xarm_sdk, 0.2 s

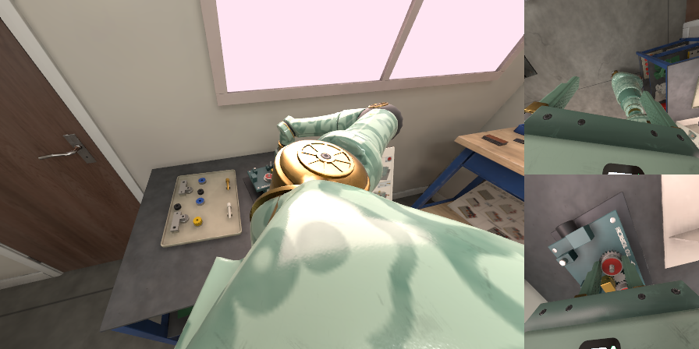R 129 -668 83, 0 0 -100, -42 91 -1, 36. L 466 334 425, 1 0 -100, 0 -100 0, 110. Base. Head -74 42. Camera 67 -80 597, 20 -71 -67, -96 -27 0
right.set_servo_cartesian([129.0, -667.8, 82.6, -179.7, 0.1, -155.0])
right.set_gripper_position(279)
left.set_servo_cartesian([466.1, 334.1, 424.6, -180.0, -0.3, 0.1])
left.set_gripper_position(850)
base.move(0.0, 0.0, 0.0)
head.move(-74.5, 42.4)

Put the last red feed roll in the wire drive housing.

right.set_servo_cartesian([129.2, -667.9, 82.4, -179.6, 0.1, -155.1])
right.set_gripper_position(356)
left.set_servo_cartesian([466.4, 334.1, 424.2, -180.0, -0.3, 0.1])
base.move(0.1, 0.0, 0.0)
